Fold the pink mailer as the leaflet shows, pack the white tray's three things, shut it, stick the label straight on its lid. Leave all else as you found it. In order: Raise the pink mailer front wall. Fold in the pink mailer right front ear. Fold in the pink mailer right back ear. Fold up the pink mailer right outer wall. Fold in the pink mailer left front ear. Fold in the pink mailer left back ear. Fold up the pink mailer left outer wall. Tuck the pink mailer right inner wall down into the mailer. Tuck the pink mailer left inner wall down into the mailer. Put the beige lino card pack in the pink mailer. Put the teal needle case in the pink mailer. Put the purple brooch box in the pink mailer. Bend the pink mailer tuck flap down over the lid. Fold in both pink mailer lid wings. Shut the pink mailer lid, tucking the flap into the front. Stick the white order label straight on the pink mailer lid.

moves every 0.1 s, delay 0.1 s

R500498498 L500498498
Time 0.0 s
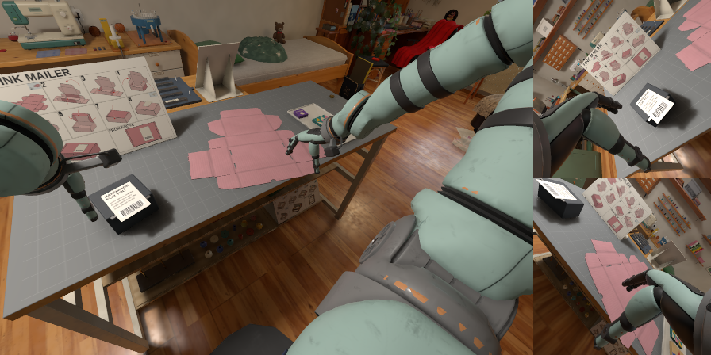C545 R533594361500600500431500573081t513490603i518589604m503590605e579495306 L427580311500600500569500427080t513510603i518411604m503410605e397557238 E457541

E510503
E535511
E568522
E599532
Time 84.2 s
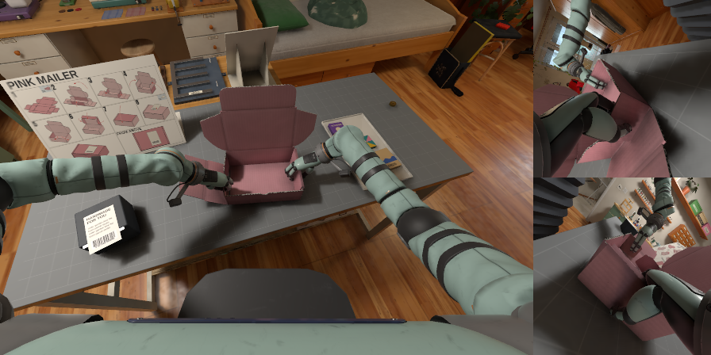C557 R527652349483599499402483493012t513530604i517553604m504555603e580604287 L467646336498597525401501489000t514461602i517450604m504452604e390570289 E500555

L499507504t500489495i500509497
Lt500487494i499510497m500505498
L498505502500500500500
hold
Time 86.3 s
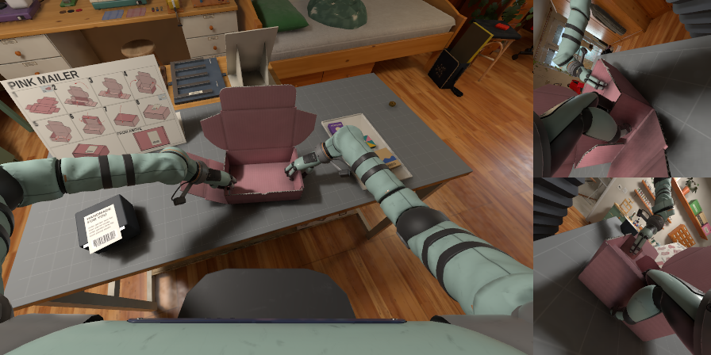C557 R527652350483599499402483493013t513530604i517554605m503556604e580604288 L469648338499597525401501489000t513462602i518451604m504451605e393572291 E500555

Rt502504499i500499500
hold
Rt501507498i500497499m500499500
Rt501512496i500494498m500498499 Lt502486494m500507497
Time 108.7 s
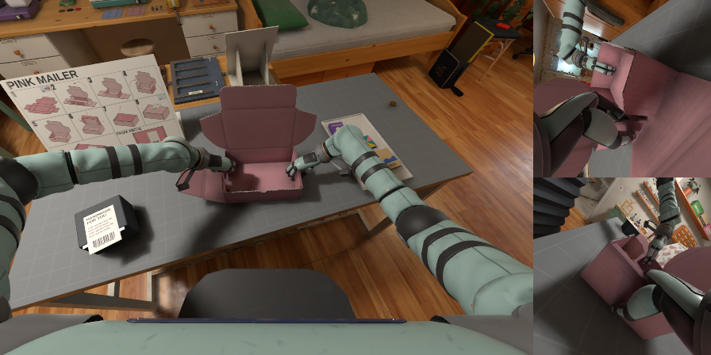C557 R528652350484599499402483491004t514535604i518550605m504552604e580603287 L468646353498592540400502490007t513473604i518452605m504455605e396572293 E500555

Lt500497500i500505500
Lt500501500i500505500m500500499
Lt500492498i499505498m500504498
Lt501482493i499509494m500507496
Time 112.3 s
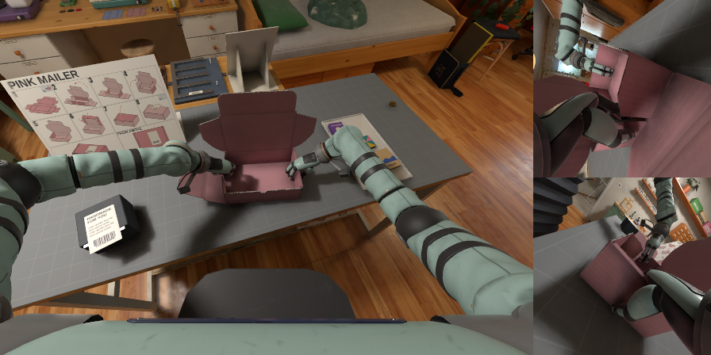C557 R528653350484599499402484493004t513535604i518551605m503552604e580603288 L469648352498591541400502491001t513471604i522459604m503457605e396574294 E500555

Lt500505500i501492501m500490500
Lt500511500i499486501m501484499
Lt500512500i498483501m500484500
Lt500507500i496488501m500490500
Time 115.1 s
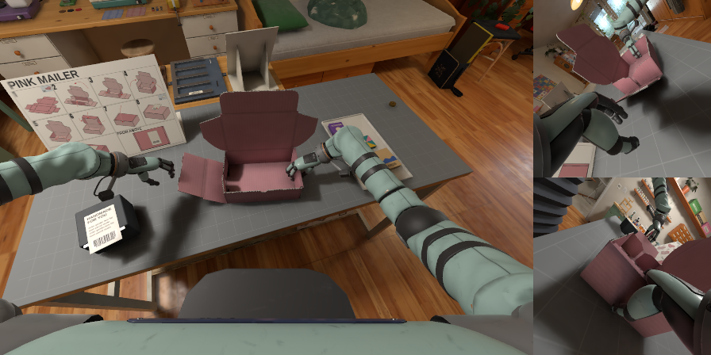C557 R528653350483599499402483493004t513535603i518551605m503552604e580603288 L426638338512599508419515444033t513484604i518438605m503438605e374561267 E500555

L513499502
L517488502500501500500
L518481502500502500500
L519479502500502500500e502484510
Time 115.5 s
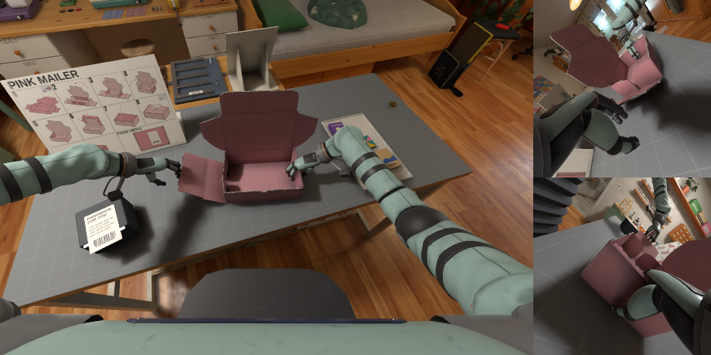C557 R528653350483599499402483493004t513535603i518551605m503552604e580603288 L431635339512599508418515444033t513484604i518438605m503438605e374561269 E500555

L519479502500503500500
L520485502
L522492502499502500500
L525495503500503500500
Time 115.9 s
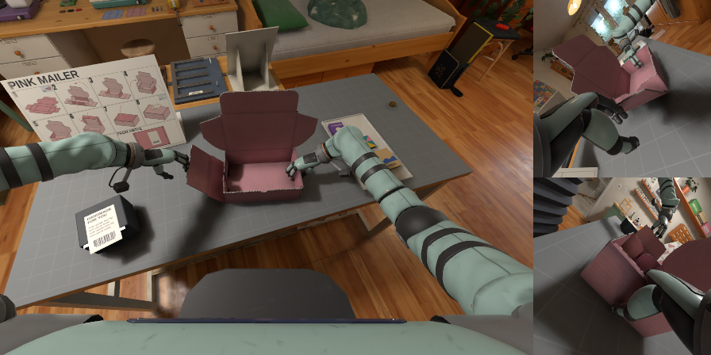C557 R528653350483599499402483493004t513535603i518551605m503552604e580603288 L439628339512599508416514447033t513484604i518438605m503438605e375555273 E500555

L529496503500503500500
L531497504500504499500
L531499504501505499500
L530500504501506498500
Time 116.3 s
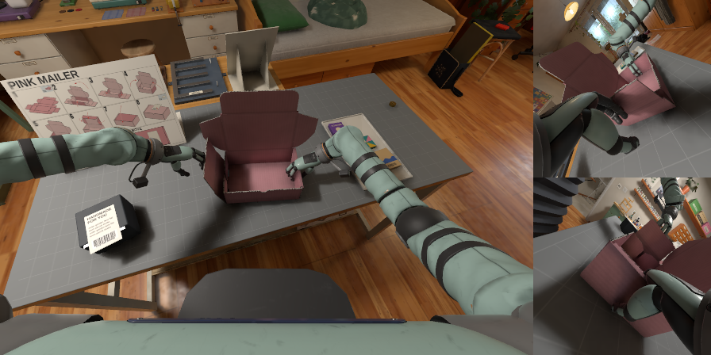C557 R528653350483599499402483493004t513535603i518551605m503552604e580603288 L453627341513599508413515453033t513484604i518438605m503438605e381557282 E500555

L528501504501507497500
L524501505501511498500
L519501505501514498500
L516503505501514498500
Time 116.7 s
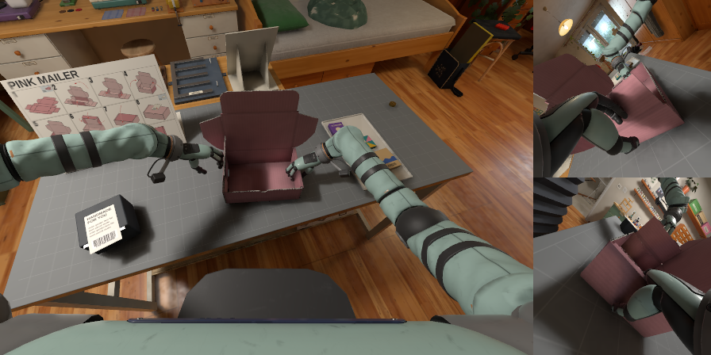C557 R528653350483599499402483493004t513535603i518551605m503552604e580603288 L464628343518598506407519468033t513484604i518438605m503439605e386564287 E500555

L516505505501514498500
L515507504500513499500m500498501
L514509503500511500500i500496501m500497501
L512513503500508500500i500494501
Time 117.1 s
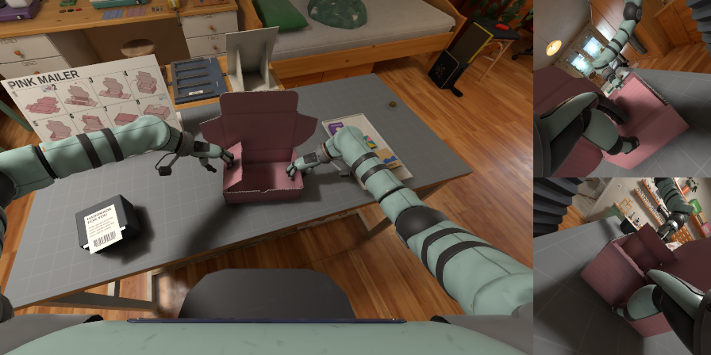C557 R528653350483599499402483493004t513535604i518551605m503552604e580603288 L470631345521598503403521487030t513484604i518442604m503440605e393571292 E500555

L508516502500504501500m500496501e511510506
L504518501500502503500i500494501e509505506
L502518501500501505500i500498500
L502517501500500506500i500501500
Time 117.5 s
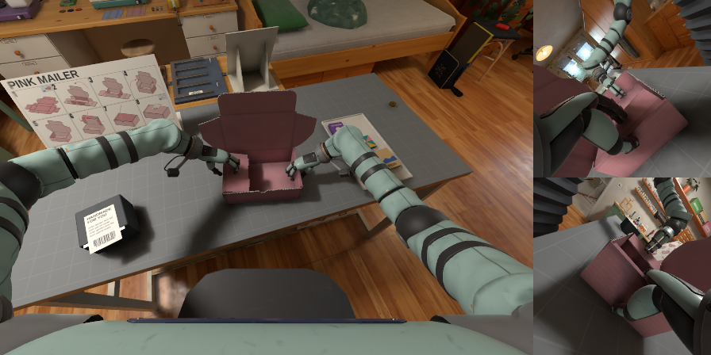C557 R528653350484599499402484493004t513535603i518551605m503552604e580603288 L472638345519598502402519492035t513484604i518436606m503437605e396574293 E500555

L502518500500500507500i500502500
L502518500499500507500
L501517501499500506500t500498500i500502500
L500510500500500504500t500494499i500505499m500503499
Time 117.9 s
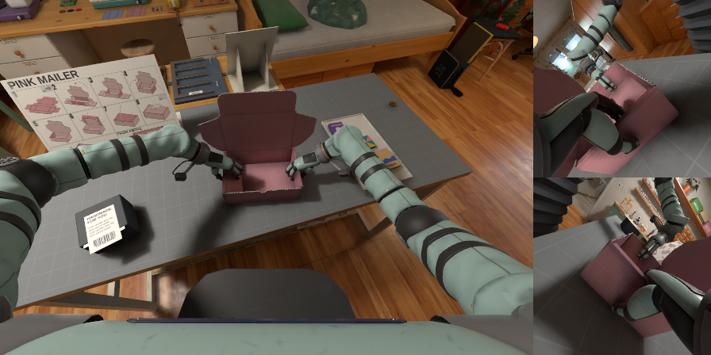C557 R528653350484599499402484493004t513535603i518551605m503552604e580603288 L473647345509600501401509492035t513484604i518436605m503435606e401576296 E500555

L500503500
Lt500494499i500505499m500503499
Lt501494500
Lt501493499i500505499m500502499
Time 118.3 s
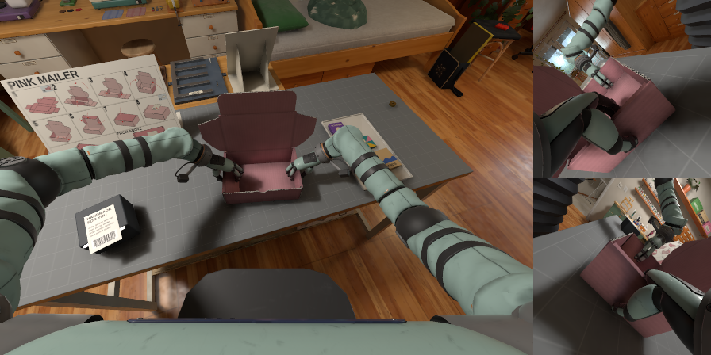C557 R528653350484599499402484493004t513535603i518551605m503552604e580603288 L472648345507600501401508492030t513481604i518439605m503438605e402576297 E500555

Lt501491499i500506500m500503500
Lt501490498i500507499
L501500500t501489498i500507499m500503500
L501501500t501487497i499508498m500504499
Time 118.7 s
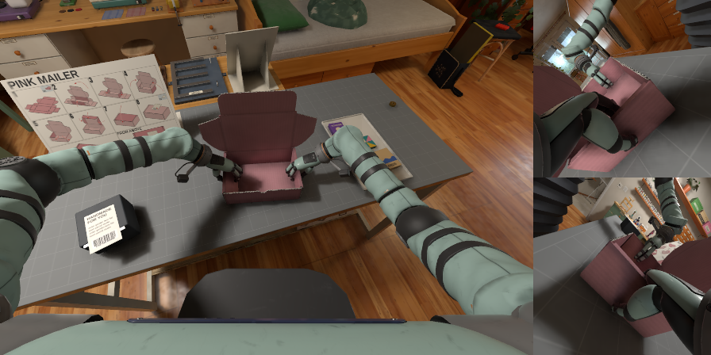C557 R528653350484599499402484493004t513535603i518551605m503552604e580603288 L472648345507600501401507492027t513480604i518441605m503440605e402576297 E500555

L501501501t501486497i499508498m500504499
L501500501t501485496i499508498m500504499
L501500500t501485496i500508498m500503499
L501500500t501484496i500508498m500503499
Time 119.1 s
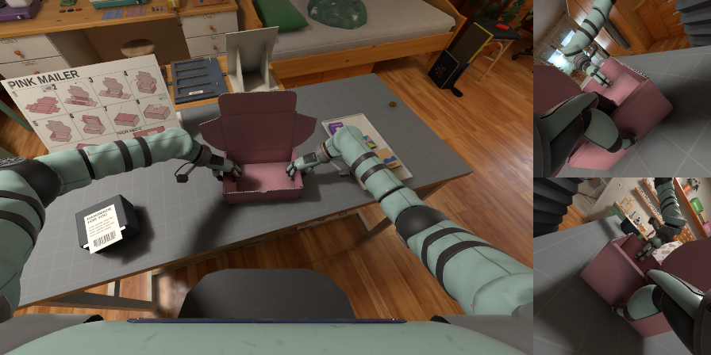C557 R528653350484599499402484493004t513535603i518551605m503552604e580603288 L472648345507600501401507492021t513477603i517444604m503443604e402576297 E500555

L500500500t501484496i500509498m500504499
L500500500t501483495i500510497
L500500500t501482494i500512496m500506498
L499500500t501481494i499514496
L499500500t502480493m500507498
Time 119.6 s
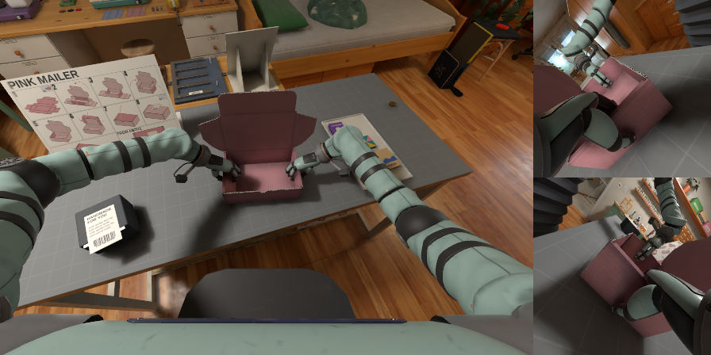C557 R528653350484599499402484493004t513535603i518551605m503552604e580603288 L471648345507600501401507492019t513476603i518444605m503443604e401576296 E500555

L499500500
Lt502479492i500515495m501508498
L498500500
Lt502477491i500517494m501509497
L497501500
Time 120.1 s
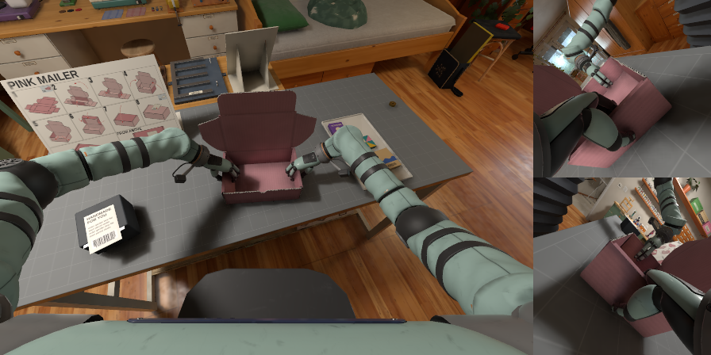C557 R528653350484599499402484493004t513535603i518551605m503552604e580603288 L470648345508600501401508492018t513474603i518444605m504443605e401576296 E500555

Lt502476490i499519493m500510496
L496500500
Lt502475489i499520493m500511496
L496501500
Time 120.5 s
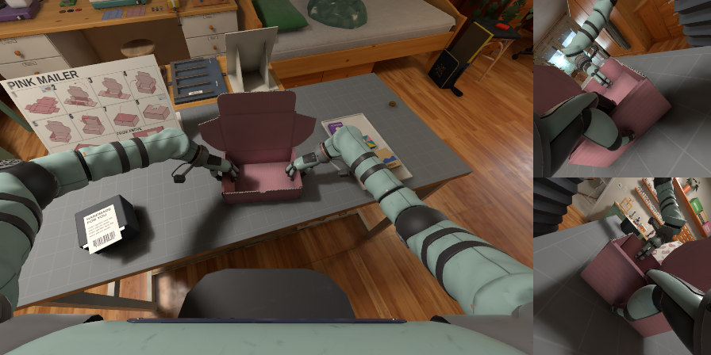C557 R527653350484599499402484493004t513535603i518551605m503552604e580603288 L470648345508600501401508492017t513473603i517443605m503443605e400576295 E500555

Lt503474488i499522492m500512495
hold
Lt503473487i500524490m501514494
hold
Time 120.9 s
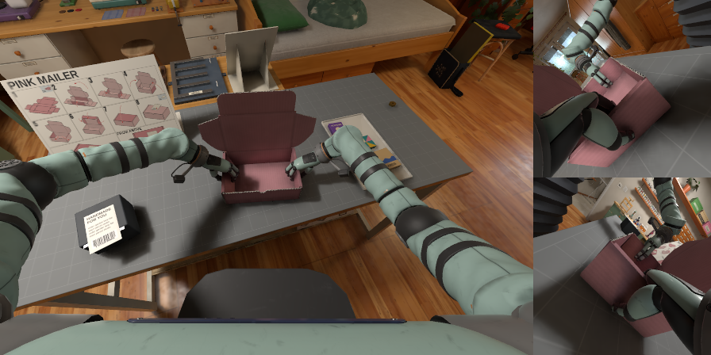C557 R527653350484599499402484493004t513535603i518551605m503552604e580603288 L470648345508600501401508492017t512472603i516443605m503443605e400576295 E500555

Lt503472486i498525490
Lt502471485i493521491
R501507499 Lt502472485i494516493m500508498
L500501501500500499500t502478490i498514495m500506499
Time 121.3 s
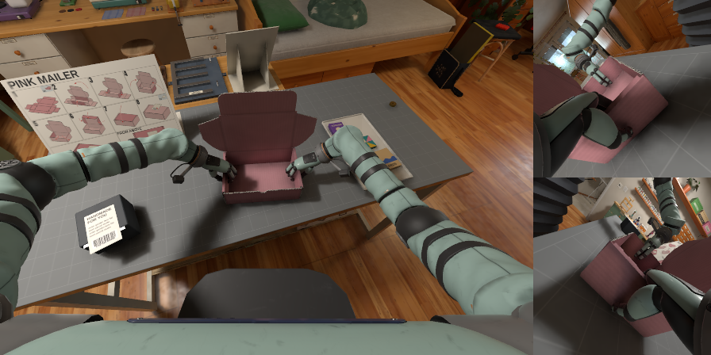C557 R528653350484599499402484493004t513535603i518551605m503552604e580603288 L469648345508600501401508492003t513467602i517451603m504450602e400576295 E500555

L500505501500500496500t502484494i500511497m500505499
L500508500500500494500t501488495i497509497m500504499
L499511501501500494500t501490496i499507497m500503499
L499514501501500495500t501491497m500501500
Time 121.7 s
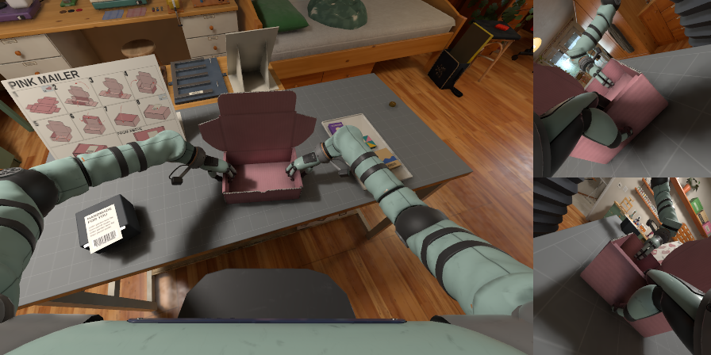C556 R528653351484599499402484493004t513535603i518551605m503552604e580603289 L469649346514599502401514492004t513467602i518451604m504450603e400579294 E500555

L500514501t501493498i500506498
L501512500t501494498
L501511500t501494498i499505498
L501511500t501495499m500501500
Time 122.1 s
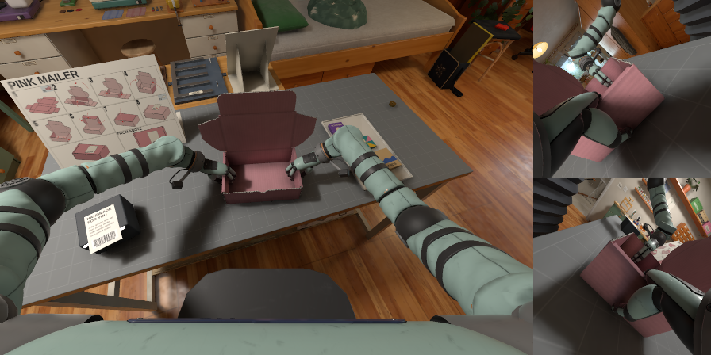C557 R528653351484599499402484493004t513535603i518551605m503552604e580603288 L469653346518598502402518492005t513467602i518450604m504449604e401584292 E500555

L500513500
L500514500i500504499
L500514500
hold
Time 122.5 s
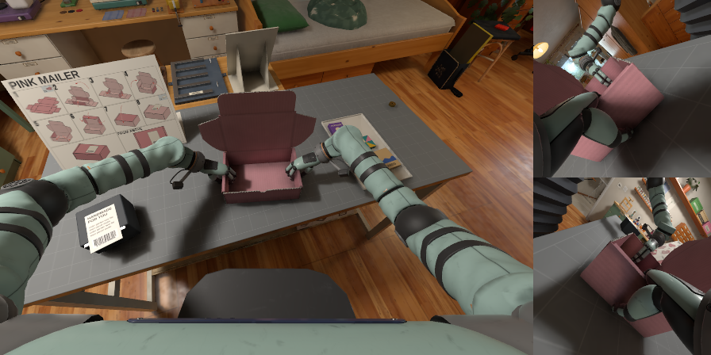C556 R528653351484599499402484493004t513535603i518551605m503552604e580603289 L469653346518598503402518491006t513468603i518450604m504449604e401584292 E500555

Lt500495498
L500510500
L500505499
L500502499t500494499i500505499
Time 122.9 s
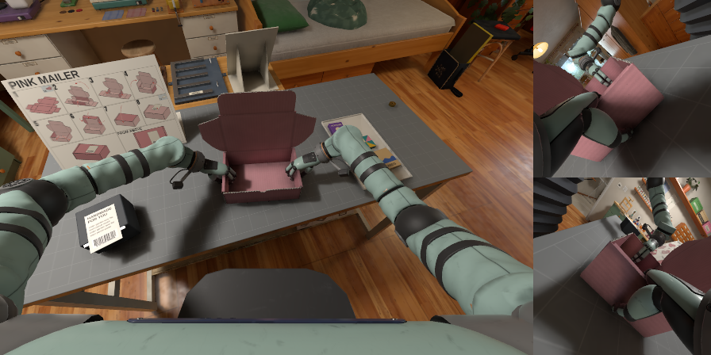C556 R528653351484599499402484493004t513535603i518551605m503552604e580603289 L469653346518598502402518491006t513468602i518450604m504449604e401584292 E500555

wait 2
Lt501493498i499506498m500503500
hold
Rt502518492i499488496
Rt501503499i500507500m500505500
Rt499472503i500534497m500526500
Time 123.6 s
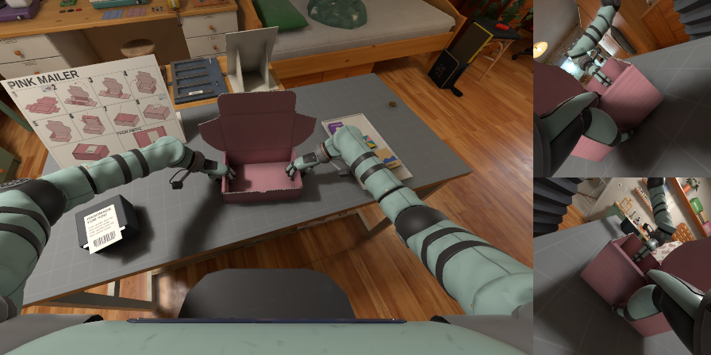C557 R528653351484599499402484493004t513535603i518551605m503552604e580603288 L469653345518598502402518491005t513468603i517450605m504449605e401584291 E500555

Rt499444493i502553488m500546494
Rt500443489i500547485m500548488
Rt500450488i499527487
Rt500461483 Lt501493497i500507498m500503498
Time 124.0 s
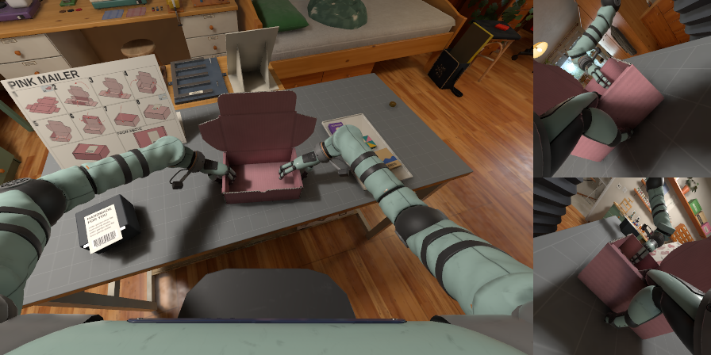C557 R527652351483599499402483493076t513509606i519599597m503595600e580603288 L469653346518598502402518492005t513467603i517450605m504449605e401584292 E500555

Rt500478483i499504497m500506495
Rt500490492
Rt500497498 L501499500
Rt500500501m500501500
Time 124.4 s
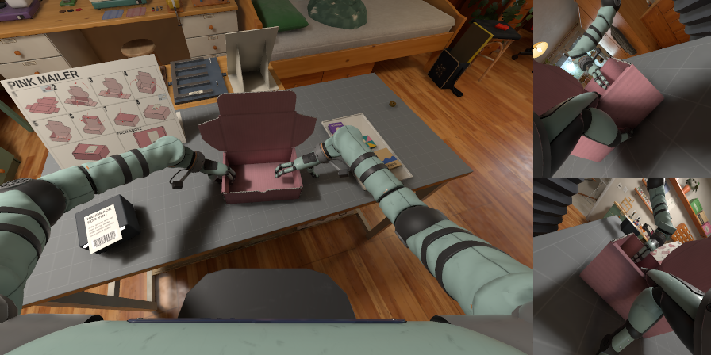C557 R527653350484599499402484493081t513468588i518610590m503610591e580603288 L469653345518598502402518492005t513468603i517450605m504449604e401584291 E500555

hold
hold
L501499500
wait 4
Rt500505505i500494505m500494505 Lt500496499i500503499m500501500
Rt500510508i500489509m500488509 Lt500501500i500501500m500501500
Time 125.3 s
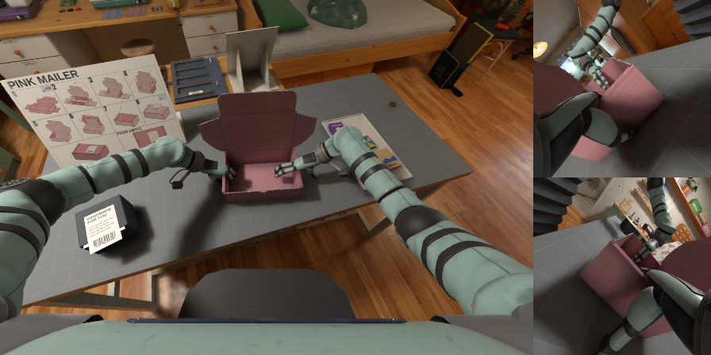C557 R527653350483599499402483493081t513469589i518610590m503610591e580603288 L469652345518598502402518492005t513468603i517450605m504449604e401584291 E500555

Rt500511508i500489509m500489508 Li500499500m500499500
Rt500508505i500494504m500494504 Lt500502500i500498500m500498500
Rt500502501i500497501m500499500 Lt500502500i500498500m500497500
Rt500503501i500493503m500497501 Lt500503500i500497500m500497500
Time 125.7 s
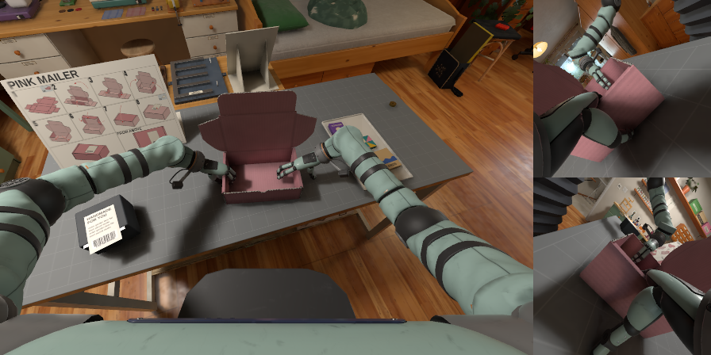C557 R527653350483599499402483493081t513479598i518599599m503599600e580603288 L469652345518598502402518492009t513470603i518448605m504448605e401584291 E500555

Rt501512505i500487505m500492502 Lt500509501i500492500m500493500
Rt501520507i500483505m500489503 Lt500509501
Rt501520506m500492502 Lt500508501
Rt500496498i500510497m500505500 Lm500498500
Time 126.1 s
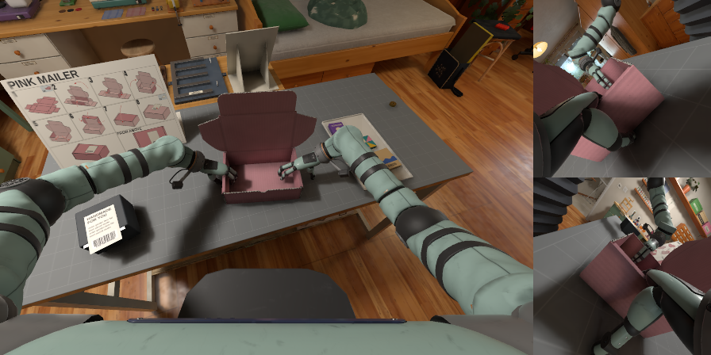C557 R528653350484599499401484493081t513484600i517584604m503590602e580603288 L469652345518598502402518492024t513478604i518441605m504441605e401584291 E500555

Rt500496498i500516495m500509498 Lt500504500
Rt500495497
Rt501496498m500503499 Lt500504501
hold
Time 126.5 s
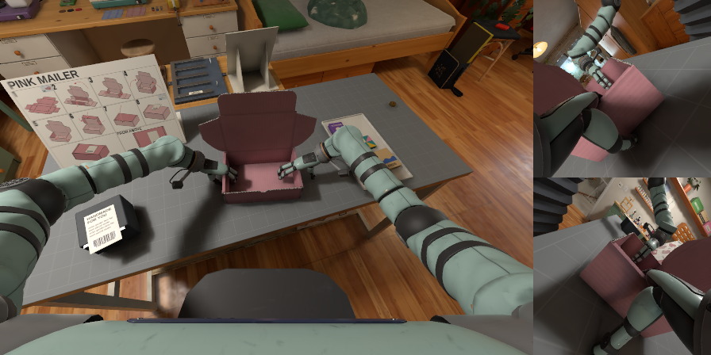C557 R528653350484599499402484493081t513481599i518596600m503597601e580603288 L469652345518598502402518492028t513480604i518440605m504440605e401584291 E500555

R502499499t500499499 L501496500500499500500t500504501
R502485499t501499499 L500490500500498500500
R501466499t501501500 L500480500500496500500t500501500
R500449498t500501501 L500470498500494500500t500499500
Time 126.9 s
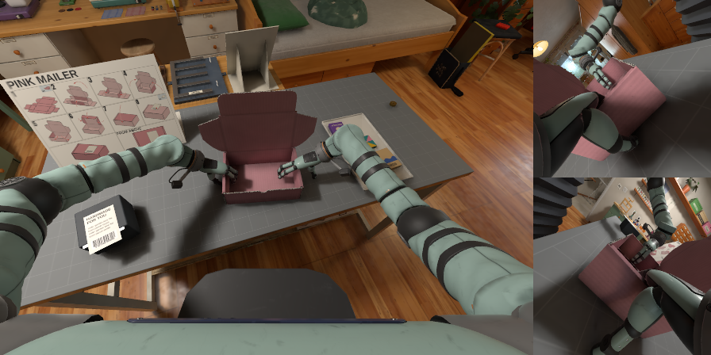C557 R528650350484599499402484493081t513479597i518598599m503598600e581603287 L469651345517598502402518490031t513483605i518440605m504440605e399582290 E500555

R502445498500502500500t499501501 L500467497500494500500
R506450498500505500500t499501501 L500470497500494500500
R513462500499508500500 L501474499500493499500t500499500
R522474502498511499500 L501477499499494499500
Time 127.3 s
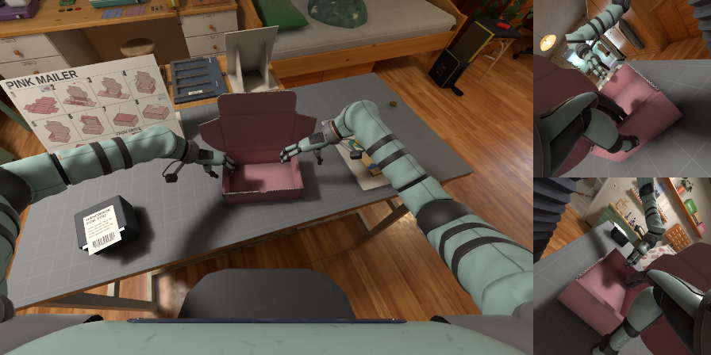C557 R529628350484599500401484497081t513480598i517598599m503598600e590598288 L468638344517599504403517481030t513483605i518440605m504440605e393573290 E500555

R533486503498515499500 L500476498499494500500e493478502
R544498503499519499500 L499472497500492500500
R549505503499522498500 L496472493500491500500
R549507504498523497500e519503478 L491475488500491500500
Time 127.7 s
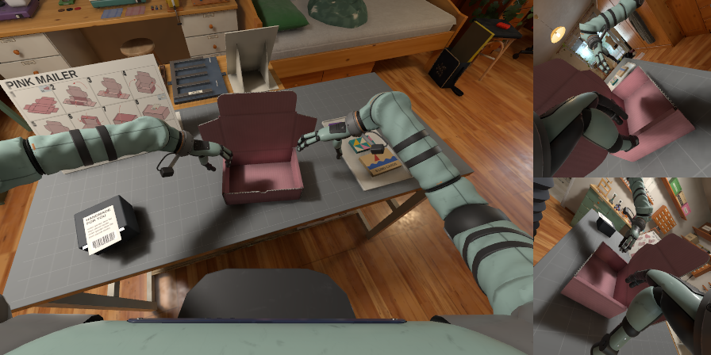C557 R543622351486599501403486520081t513481599i517598599m503598600e601595283 L468627344517598506406518470030t513482605i518440605m504440605e389563289 E500555

R550507508498526497500 L484483482500490500500
R552506513499529497500 L479493477500489500500
R555504517499531496500 L476500474500489500500
R559502521498531496500 L474505472499489499500
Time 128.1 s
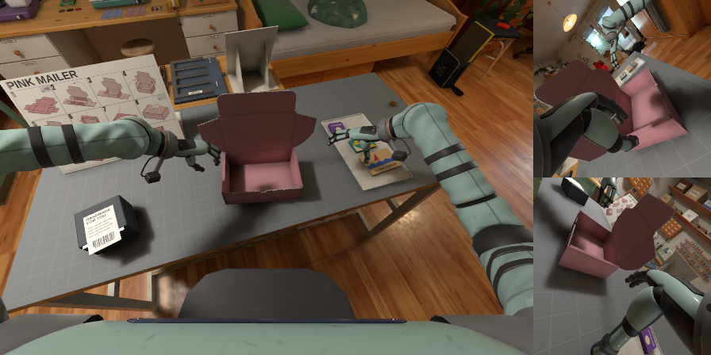C557 R566625355491600503418491557081t513481599i517598599m503598600e609596274 L461620337515598509412518455030t513482605i518440605m504440605e381552282 E500555

R557502521498529496500 L475506473499490499500
R551504520499524496500 L478505476500492500500
R542511516500519497500e497500505 L481505479500494501500
R531520512500514498500 L484505481500495500500
